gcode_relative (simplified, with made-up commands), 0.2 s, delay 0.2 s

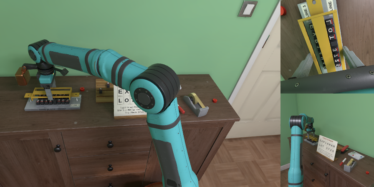R 518 630 77, 0 0 -100, -100 -10 0, 75. Camera -249 284 745, 76 -9 -64, -4 -99 9

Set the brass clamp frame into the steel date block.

G91 G1 X-0.3 Y-0.4 Z-0.7 A0.0 B0.0 C0.0 S65.5
